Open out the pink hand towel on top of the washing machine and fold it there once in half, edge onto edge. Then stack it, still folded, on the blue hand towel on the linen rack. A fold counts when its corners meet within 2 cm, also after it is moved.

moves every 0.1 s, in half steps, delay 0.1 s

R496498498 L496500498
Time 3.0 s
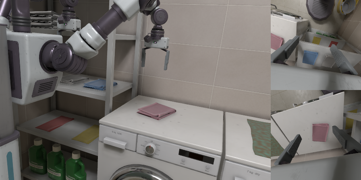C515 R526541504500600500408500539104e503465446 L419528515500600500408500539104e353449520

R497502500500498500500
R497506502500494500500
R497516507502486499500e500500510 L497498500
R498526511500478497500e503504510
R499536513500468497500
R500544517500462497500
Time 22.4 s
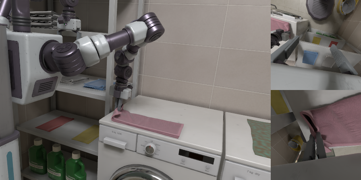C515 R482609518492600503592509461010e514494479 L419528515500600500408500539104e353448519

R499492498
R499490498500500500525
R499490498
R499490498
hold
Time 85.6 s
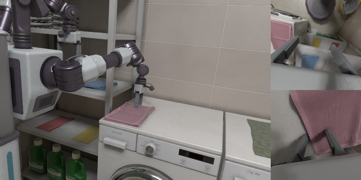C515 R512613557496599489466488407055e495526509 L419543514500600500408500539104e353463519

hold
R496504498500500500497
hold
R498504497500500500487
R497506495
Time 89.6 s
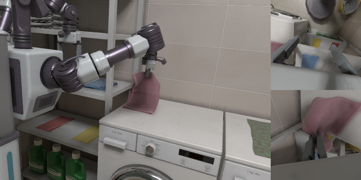C515 R522564565490588547516548413008e516505471 L419543515500600500408500539104e353463519

R491474519513460501500
R483478517512460504500
R477482516511458505500
R470488514511458505500
R466492514512460506500
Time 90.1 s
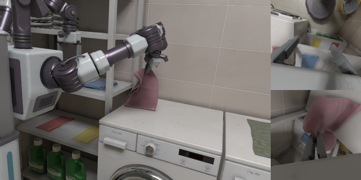C515 R518559570471583548541556428008e513505476 L419543515500600500408500539104e353463519

R463494514510460507500
R462494512510460507500
R459494512509458506500
R459494512510460507500e472504547
R452496512509464509500
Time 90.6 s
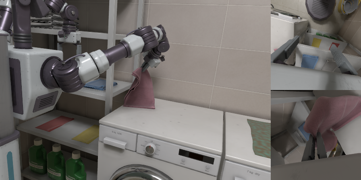C515 R510558573451577542558564449008e509506485 L419543515500600500408500539104e353463519

R445500509510468510500
R436502506508474511500
R427504505509476513500
R419506504509480513500
R417506505509484513500
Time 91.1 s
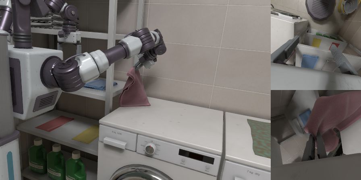C515 R495560575436569534561572467008e508510489 L419543515500600500408500539104e353463519

R424506503506486513500
R434504503506488513500
R450504502504490509500
R467500502505494507500
R483500500
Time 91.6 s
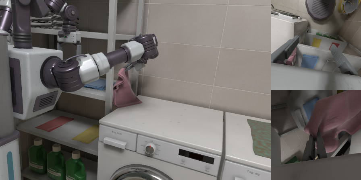C515 R482561577428562531557578476008e511514489 L419543515500600500408500539104e353463519

R492498499
hold
hold
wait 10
R488498501502500503500
R479500505502500506500
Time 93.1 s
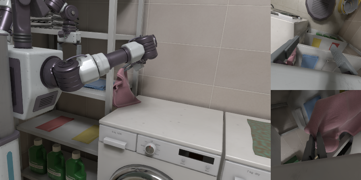C515 R481561577428562531557579476008e511515488 L419543515500600500408500539104e353463519

R464504511504498512500
R451506518506498515500
R439510524510500520500
R428508527512502523500
R425510529510502525500
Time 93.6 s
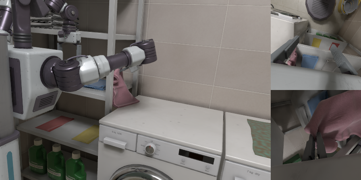C515 R471563581421552533548586480008e513525490 L419543515500600500408500539104e353463519

R422510528510500525500
R423512530510500520500
R423514530509500516500
R425516529506500513500
R425520526504500509500
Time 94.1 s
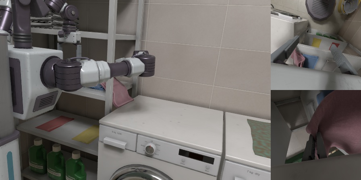C515 R453566588414536536533593486008e512539495 L419543515500600500408500539104e353463519

R427520525
R428520527502502503500
R431518527502502503500
R434522525
R439520524501500502500
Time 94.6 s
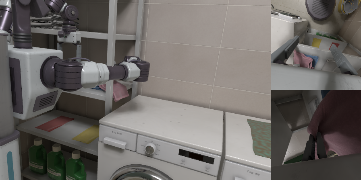C515 R437572595413532537529595488008e505546502 L419543515500600500408500539104e353463519

R440518523
R445516519501500502500
R454514515
R468510510
R477504506
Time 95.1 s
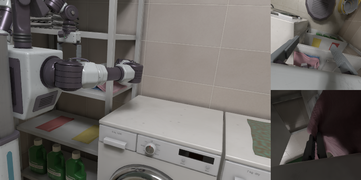C515 R424576600412531537528595488008e499549508 L419543515500600500408500539104e353463519

hold
hold
R497498500
hold
hold
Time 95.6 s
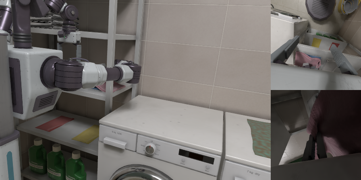C515 R422577601412531537528595488008e498549509 L419543515500600500408500539104e353463519

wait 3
R502492496
R508482494
R517468490
R522456487
R532446482500500500500
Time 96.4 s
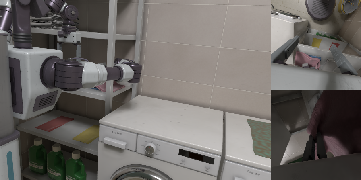C515 R425573600412531537528595488008e500547508 L419543515500600500408500539104e353463519

R539440479
R545436478499500498500
R547438476
R550442477499498498500
R550446477499498498500
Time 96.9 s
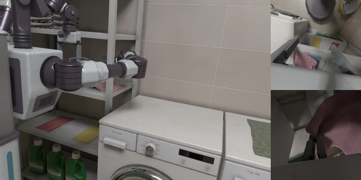C515 R435559596413532537529595488008e506538502 L419543515500600500408500539104e353463519

R547450479498500497500
R539458479
R528468485
R517478490
R507488495
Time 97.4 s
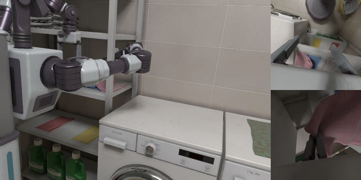C515 R445549591413534536531594487008e508531498 L419543515500600500408500539104e353463519

hold
hold
R498498497502500499500
hold
hold
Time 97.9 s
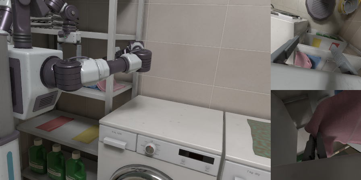C515 R446549591413534536531594487008e509531497 L419543515500600500408500539104e353463519

hold
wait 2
R502496496499500498500
R511494492
R525488487498500497500
R534486483498500494500
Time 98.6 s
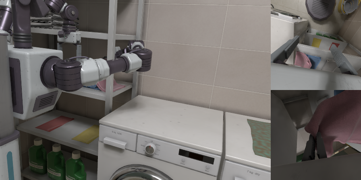C515 R448548591414535536532594486008e509529496 L419543515500600500408500539104e353463519

R538484481497500492500
R537484479497500492500
R530486484
R521490488499500496500
R510496493
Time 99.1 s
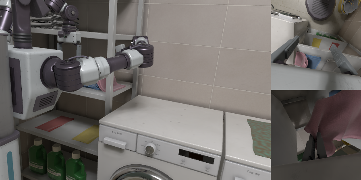C515 R457545587415539536536592485008e511524493 L419543515500600500408500539104e353463519

hold
R496498498499500498500
hold
hold
hold
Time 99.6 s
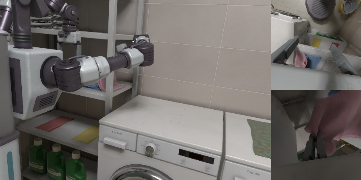C515 R458545586416541536537591484008e510523493 L419543515500600500408500539104e353463519

hold
hold
hold
hold
hold
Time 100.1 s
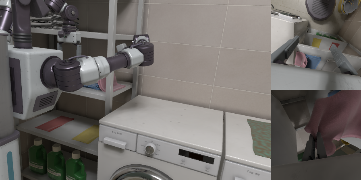C515 R458545586416541536537591484008e510523493 L419543515500600500408500539104e353463519

hold
R510494493501500502500
R523488488501500504500
R534482483503500508500
R532482482503500508500
R521488488
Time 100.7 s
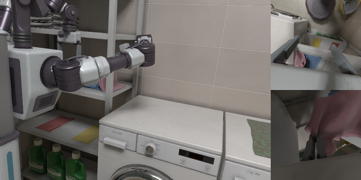C515 R464542584414537536534593486008e513523490 L419543515500600500408500539104e353463519

hold
hold
hold
hold
hold
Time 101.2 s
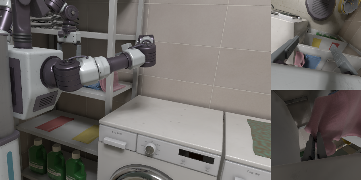C515 R465542584414536536533593486008e513523490 L419543515500600500408500539104e353463519

hold
hold
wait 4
R490500500
R481504504
R468508510
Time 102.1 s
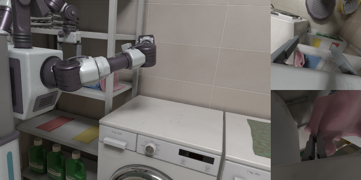C515 R464542584414536536533593486008e513524490 L419543515500600500408500539104e353463519

R457512516
R445520519
R439526521
R436532524
R436534524
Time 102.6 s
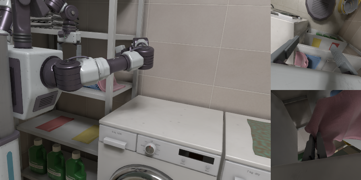C515 R452547589414536536533593486008e510528495 L419543515500600500408500539104e353463519

R439538524501500502500
R439540521
R442544522
R443546521
R448548520501500502500
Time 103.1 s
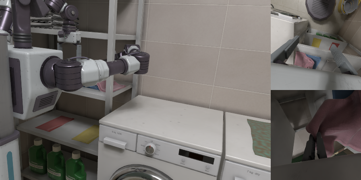C515 R438558595414535536533594486008e505536502 L419543515500600500408500539104e353463519

R450548516
R454548515502502503500
R457544516502502503500
R460546513
R465540513502500503500
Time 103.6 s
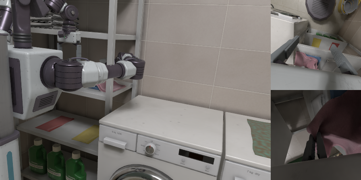C515 R427569599413533537531594487008e501544507 L419543515500600500408500539104e353463519

R470536509
R474530509501500504500
R482522506
R487516502
hold
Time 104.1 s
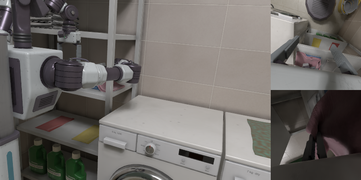C515 R422577601412531537529595487008e497549509 L419543515500600500408500539104e353463519

hold
hold
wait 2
R499498498501500502505
R500496497500500500510
R502496496500500500505
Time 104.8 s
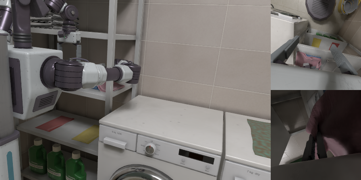C515 R422577601412531537528595488013e497550509 L419543515500600500408500539104e353463519

R502494496500500500513
R504494495
R504490495502500499524
R507486495
R507480495500500500514
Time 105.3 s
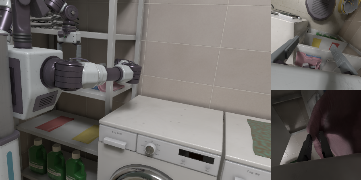C515 R423576601412531537529595488032e498549509 L419543515500600500408500539104e353463519

R508472494501500502500
R509464491e508482494
R509462491501500502500e508480494
R507464493e505480497
R504472495e500486500
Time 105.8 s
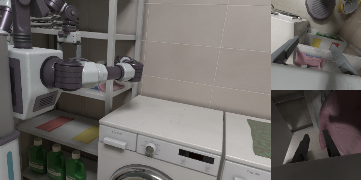C515 R426569600412530537528595489042e501545507 L419543515500600500408500539104e353463519

R500480497e497490502
Re494496502
R499494498501500502500
hold
hold
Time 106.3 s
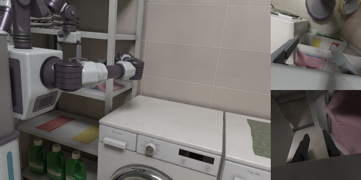C515 R427565600412529537527596489042e501544507 L419543515500600500408500539104e353463519

hold
hold
R508496494
R521494488
R544486479
R561482471
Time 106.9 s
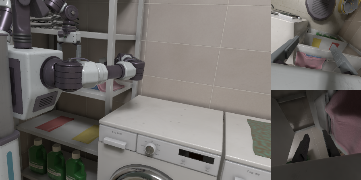C515 R429565598412529537527596489042e503543504 L419543515500600500408500539104e353463519

R580474465
R591474459
R597474453499498498500
R601478448498498497500
R601482445497500495500
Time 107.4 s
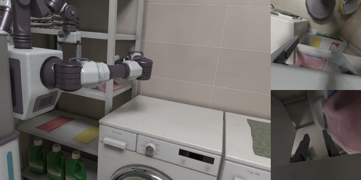C515 R450559589412529537527596489042e513538493 L419543515500600500408500539104e353463519

R603488441497500492500
R604490439496500491500
R604492436495500489500
R602494437495498489500
R602496437496498488500
